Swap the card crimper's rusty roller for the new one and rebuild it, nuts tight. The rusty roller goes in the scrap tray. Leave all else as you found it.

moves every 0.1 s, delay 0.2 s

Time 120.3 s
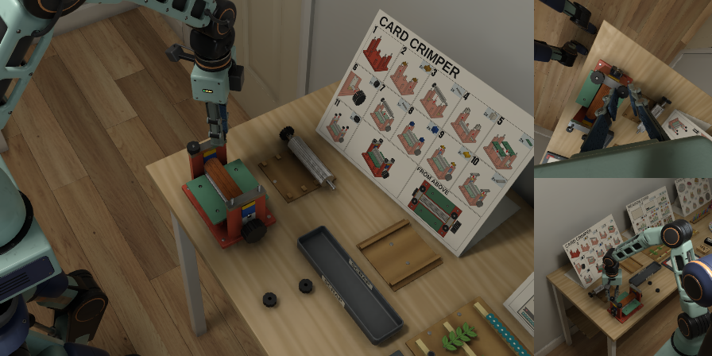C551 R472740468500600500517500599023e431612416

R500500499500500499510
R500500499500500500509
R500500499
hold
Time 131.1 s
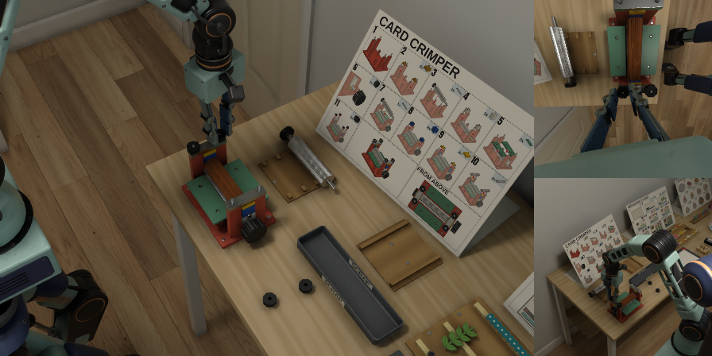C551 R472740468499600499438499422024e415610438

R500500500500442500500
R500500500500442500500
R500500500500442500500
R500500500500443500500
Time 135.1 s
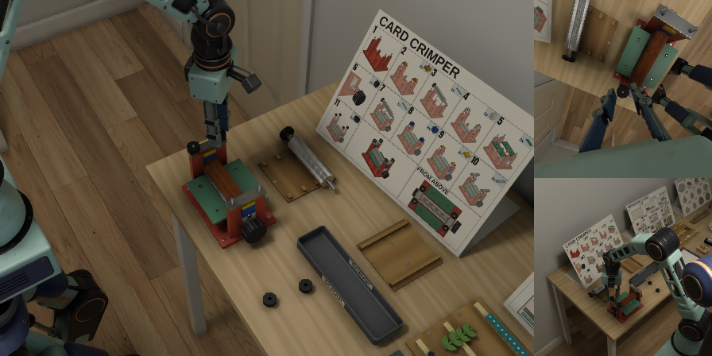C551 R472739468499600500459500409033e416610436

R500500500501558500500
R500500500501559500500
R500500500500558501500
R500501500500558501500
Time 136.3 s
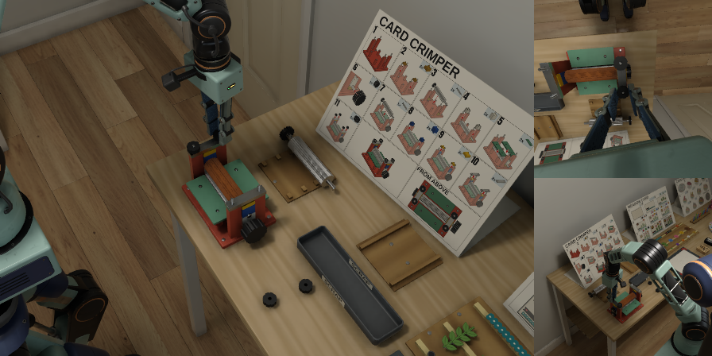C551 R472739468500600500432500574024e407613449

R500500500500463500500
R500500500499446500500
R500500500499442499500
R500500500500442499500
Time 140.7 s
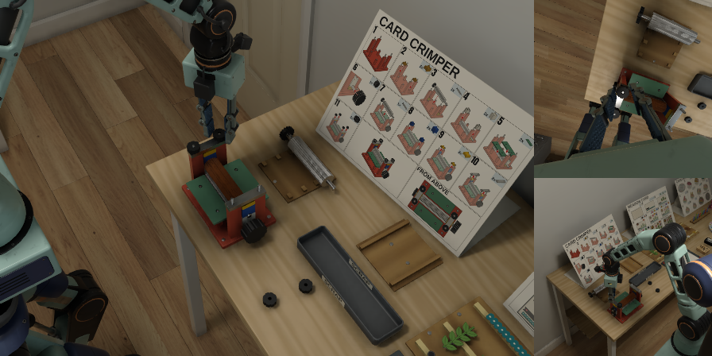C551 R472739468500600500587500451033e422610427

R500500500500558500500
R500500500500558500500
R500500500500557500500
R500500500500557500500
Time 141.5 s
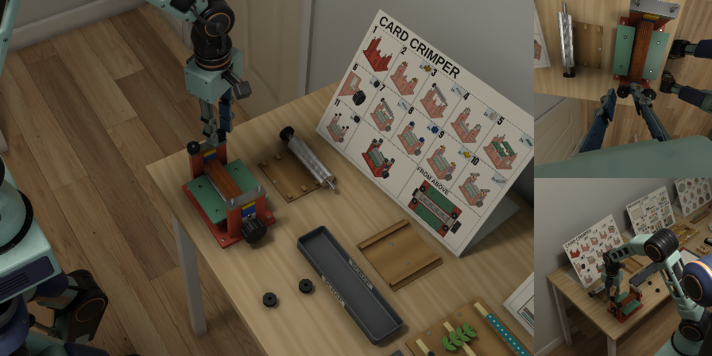C551 R472739468500600500435500424033e415610437

R500500500500557500500
R500500500500558500500
R500500500500544500467
R500500500500521500500
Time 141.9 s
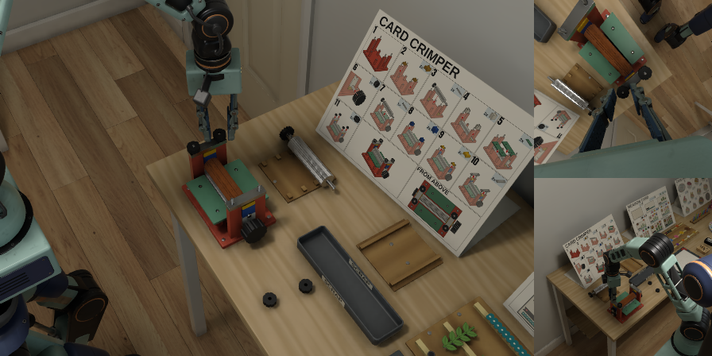C551 R472739468500600500400500504033e411611442

hold
R500500500500500500500
hold
hold
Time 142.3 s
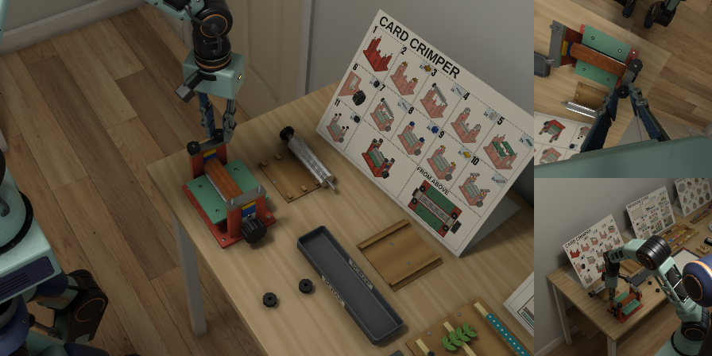C551 R472739468500600500406500533024e409612445

R500500500500487500500
R500500500500463500500
R500500500500446500500
R500500500500443499500
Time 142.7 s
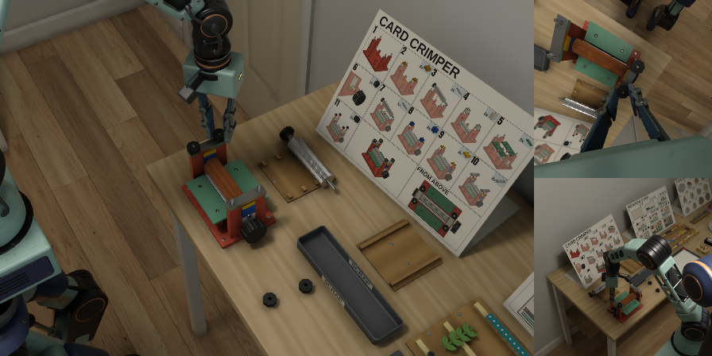C551 R472739468500600500402500518023e409612445

R500500500500442499500
R500500500500442499500
R500499500500442499500
R499499500500443499500
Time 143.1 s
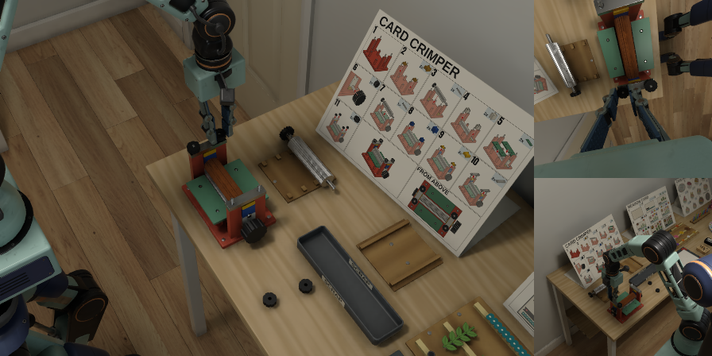C551 R472739468499600500424500435023e413610439

R499499500500442499500
R499499500500443500500
R500499500500443500500
R499499500500442500500
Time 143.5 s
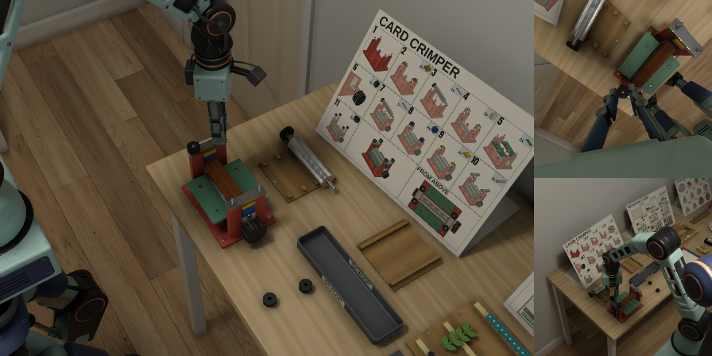C551 R472739468500600500502500400023e417610434

R499499500500441500500
R499499500500443499500
R500499500499442499500
R500499500499443500500
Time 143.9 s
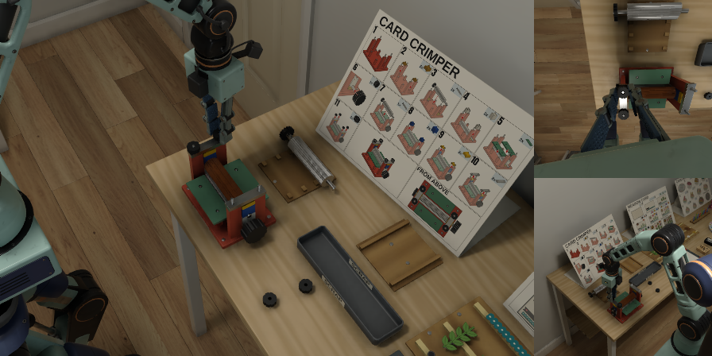C551 R472739468500600500579500439023e420609429

R500499500499441499500
R500499500500442499500
R500499500500442499500
R500499500500441499500
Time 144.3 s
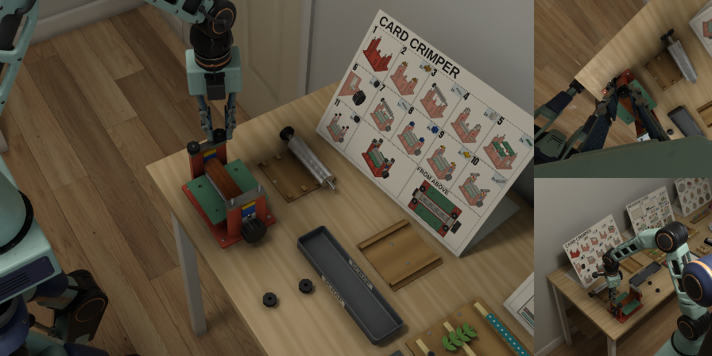C551 R472739468500600500598500522023e424610424

R500499500500441499500
R500498500500443499500
R499499500500455499500
R500501500500479500500
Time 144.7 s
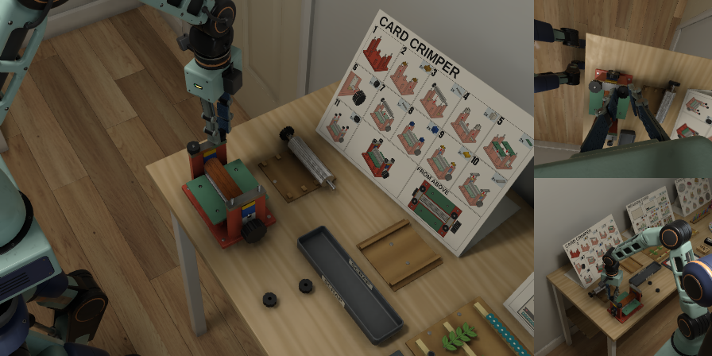C551 R472739468500600500544500590023e428611419

R500501500
hold
hold
R500492500
R500485500
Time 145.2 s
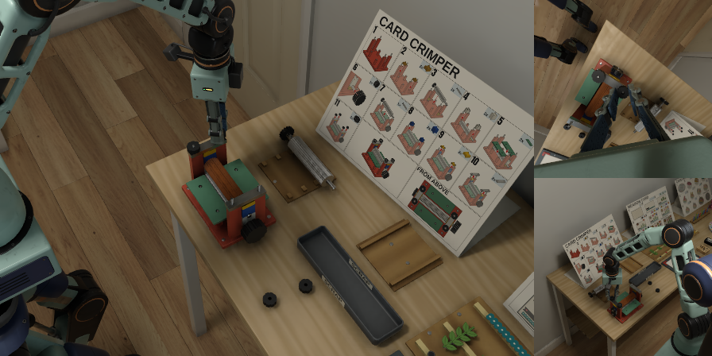C551 R472739468500600500515500599023e429611416

R500486499
R500492499499501500500
R503496495499505500500
R508499487500510500500
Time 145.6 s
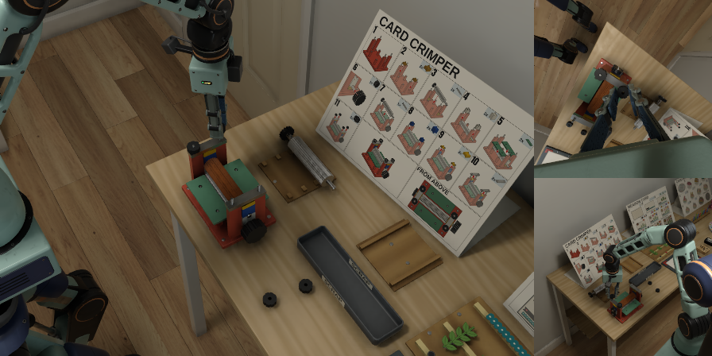C551 R472734468501600500516499599023e427610415

R515500474501520500500
R522500463500530501500
R526500457500536501500
R528500452500540500500
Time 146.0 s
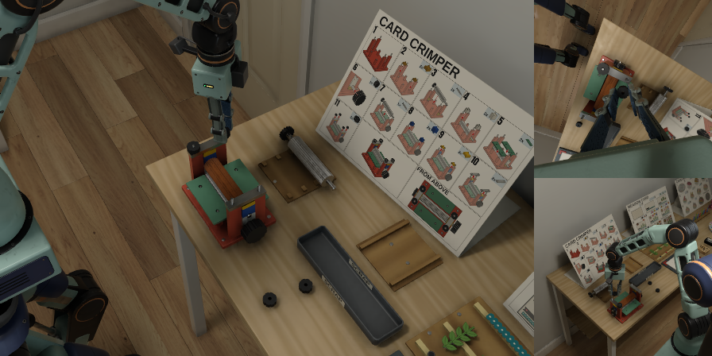C551 R476733462501600500533500595023e426609413

R529499451500542499500
R529499451499543499500
R528500452499542500500
R529500450500543500500
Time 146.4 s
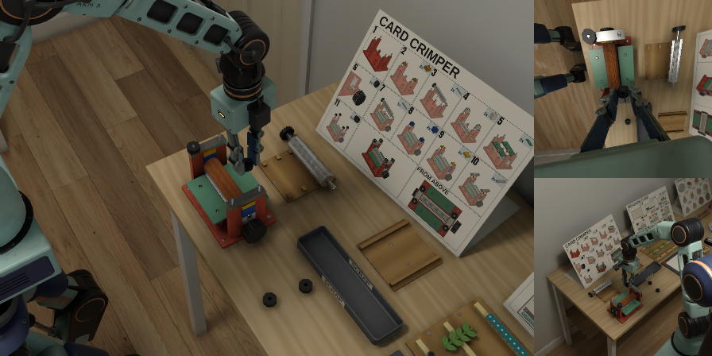C551 R488733442500600500580500560023e426609408

R529500451500542500500
R529501451500542500500
R529505451500542499500
R529511452500542499500
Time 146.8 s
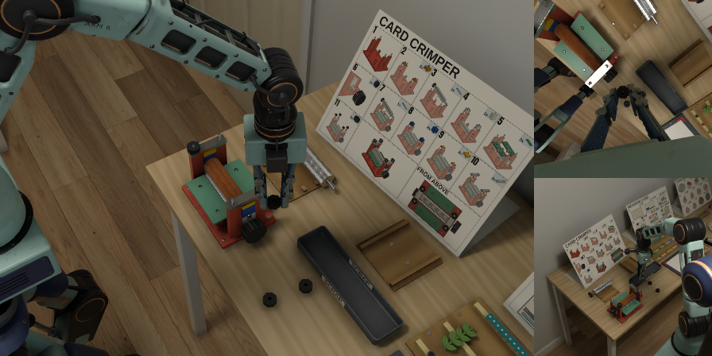C551 R500733420500600500600500499023e431611404

R528524452499541500500
R526535456499537500500
R522539464500530499500
R516540473500522498500
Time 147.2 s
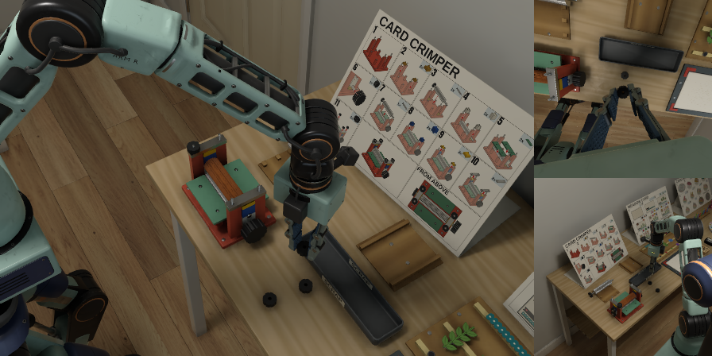C551 R512739398499600500579501438023e441619400

R509541485499512498500
R503539496499504499500
R501534500
R501527501
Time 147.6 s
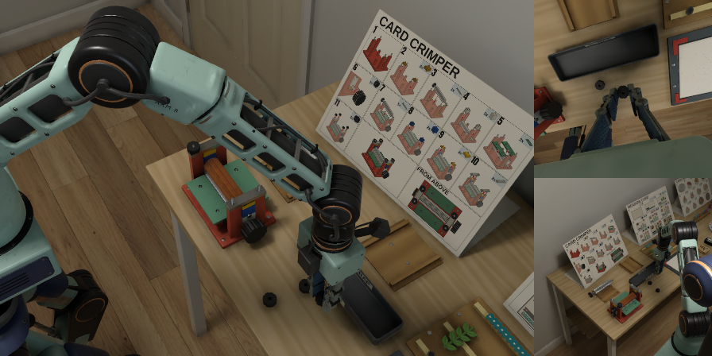C551 R520756386499600500553500415023e452631397

R500518501
R500510501
hold
hold
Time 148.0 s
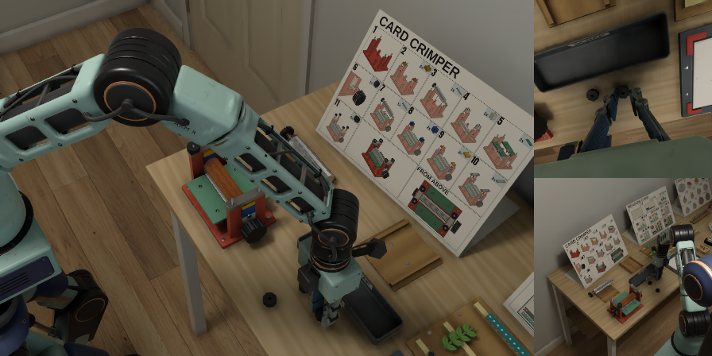C551 R520769386500600499552499415023e457638397

R500502500501500500514
hold
hold
R500499501
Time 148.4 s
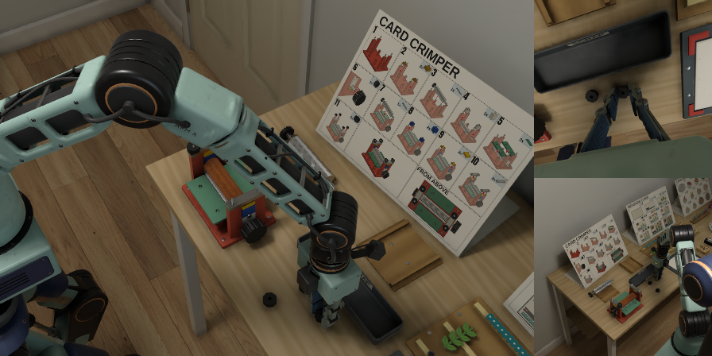C551 R520769386500600500552500415025e457638396

hold
hold
hold
R500492500
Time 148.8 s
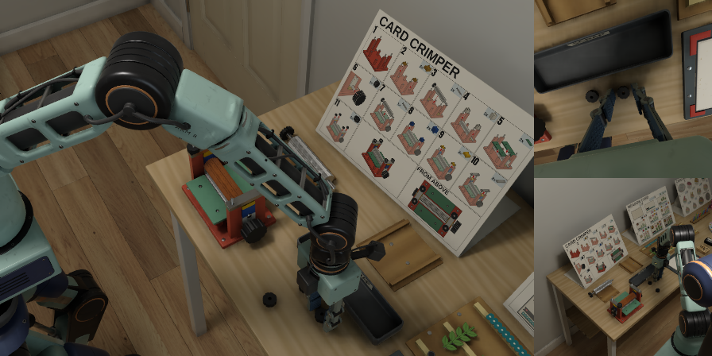C551 R520770386500600500553500415038e457638396

R500482500
R499471500
R499463501500501501503
R496459505500504501500
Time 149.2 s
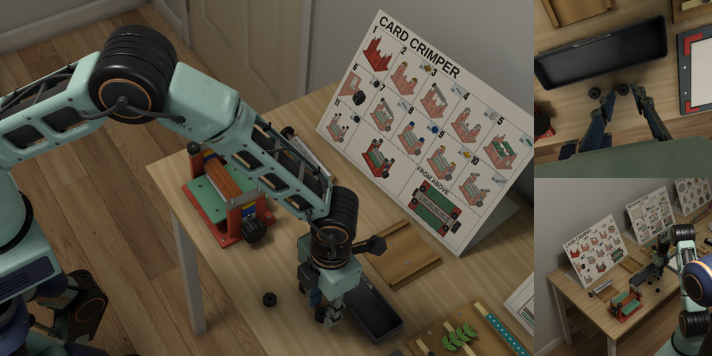C551 R520764386500600500553500415038e456636396

R490460512500510500500
R481460523500519500500
R473461532500527501500
R468470539500534501500
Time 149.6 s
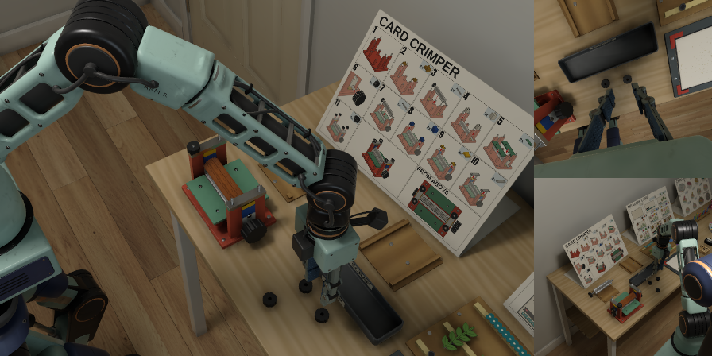C551 R517746390500600500542500409041e448626399

R465479543501539501500
R464489544501541501500
R464497544501541501500
R464501545501542501500
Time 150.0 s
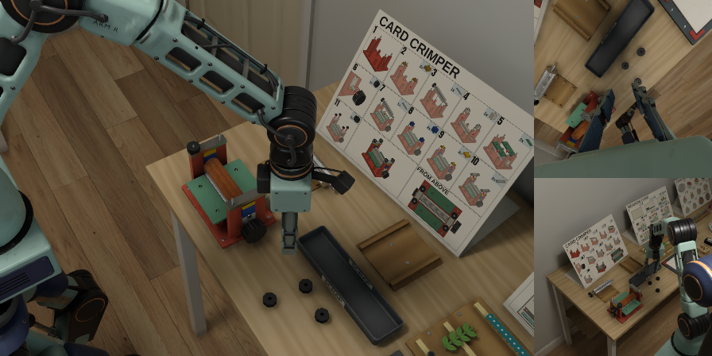C551 R503734407501600500490500400041e433613410

R465501543501541501500
R464500544501541501500
R465500544501541502500
R465500543501541502500
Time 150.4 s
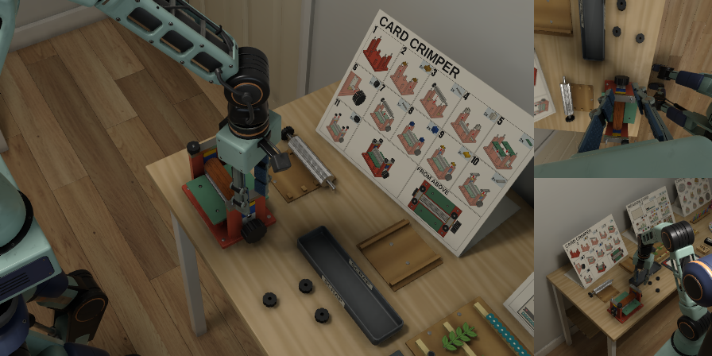C551 R487734427501600500433501426041e421607420

R464501544500541501500
R464500544500540501500
R467500541501537501500
R472500534501531501500
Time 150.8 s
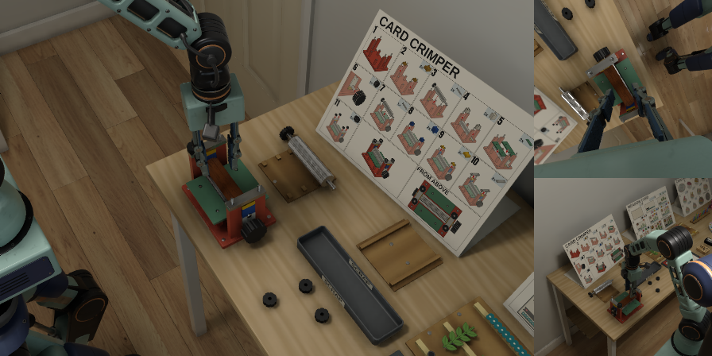C551 R471734446500600500402500478041e410605428

R479500525501522500500
R488500514500512500500
R496500505500505501500
hold
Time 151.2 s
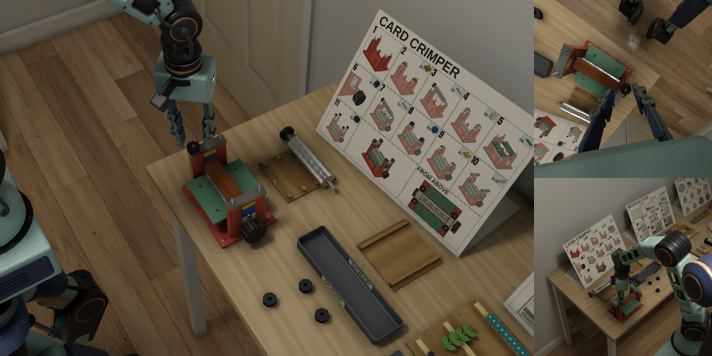C551 R460734460501600500402501519041e402604432

hold
hold
R500504500
R500508500
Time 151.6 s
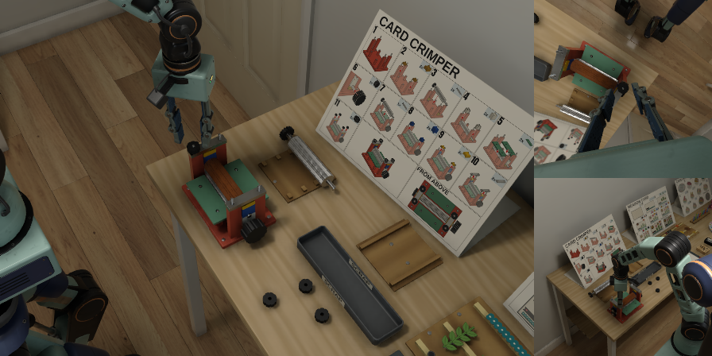C551 R460734460500600500402500522041e402604433

R499511500
R500512500
R500510500
R500506500
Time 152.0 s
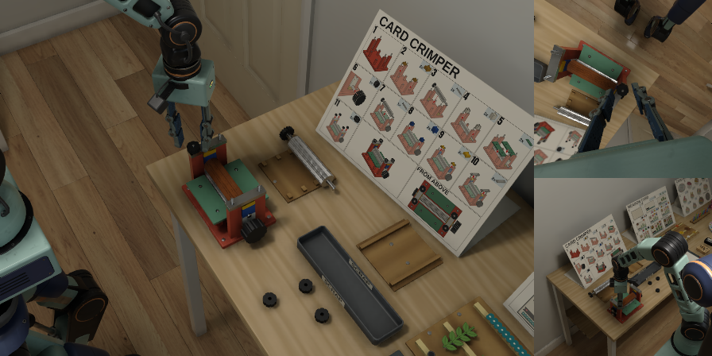C551 R460738460500600500402500521041e403605434

hold
hold
R500500500500500500460
hold
hold
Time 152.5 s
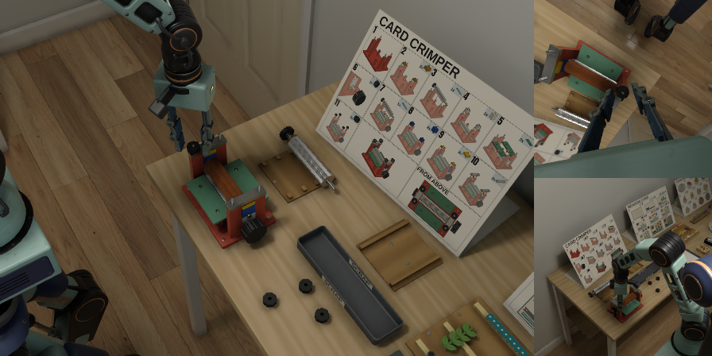C551 R460740460500600500402500521041e404606436

hold
hold
hold
hold
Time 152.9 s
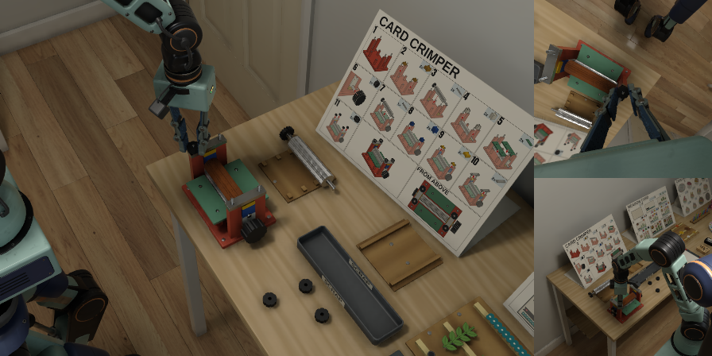C551 R460740460500600500402500522024e404606436

hold
R500500501500475500500
R500500500500451500500
R500500500500442499500
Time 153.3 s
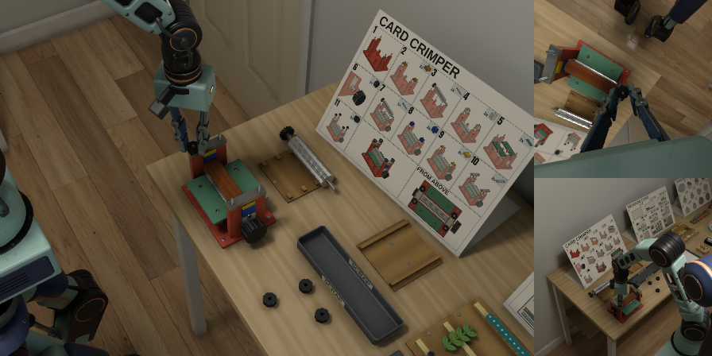C551 R460740460500600500402500522023e404606436

R500500500500443499500
R500500500500443499500
R500500500500443499500
R500500500500443499500
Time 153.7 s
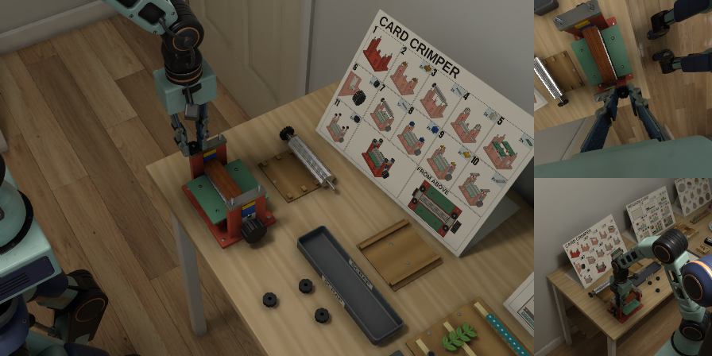C551 R460740460499600500417500444023e407605432

R500500500500442499500
R500500500500442500500
R500499500500441500500
R500500500500443499500
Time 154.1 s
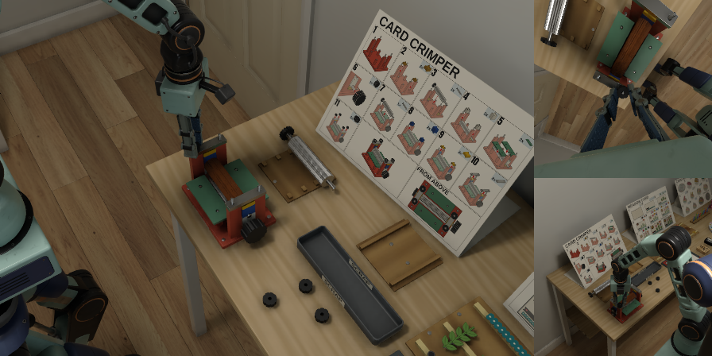C551 R460740460500600500489500401023e410605428

R500500500499444499500
R500500500499442499500
R500500499499443499500
R500500499499443499500
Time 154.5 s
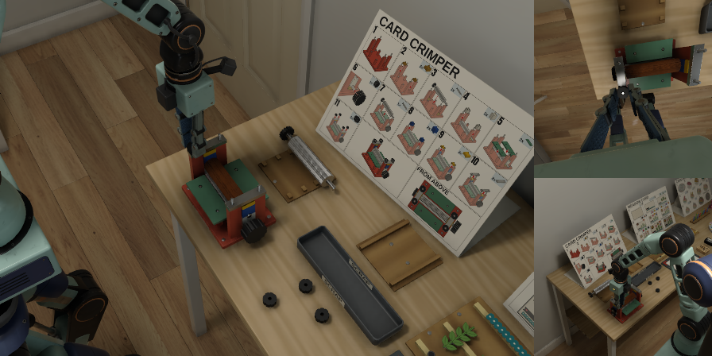C551 R460740460500600500571500429023e413605424

R500500499499443499500
R500500499499442499500
R500500499499442499500
R500500499500443499500
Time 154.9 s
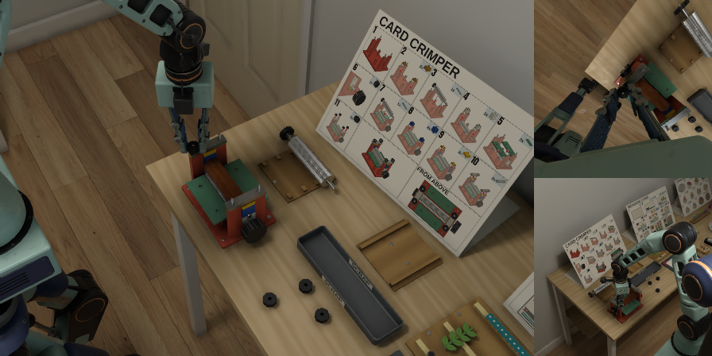C551 R460740461499600500600501509023e416605420

R500500499500443499500
R500500499500443499500
R500500499500447499500
R500500499500467499500
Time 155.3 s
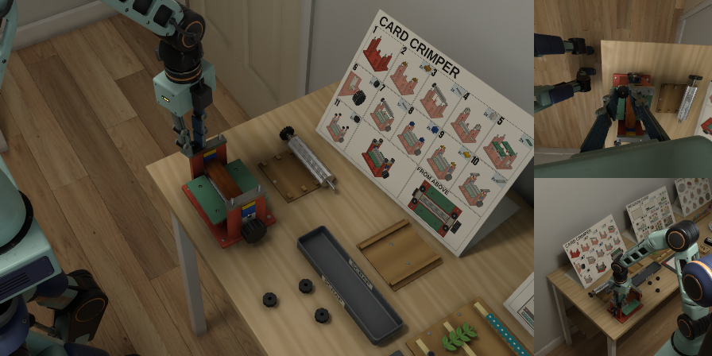C551 R460740461500600500556501583023e419606416

hold
hold
hold
R501500499500500500510
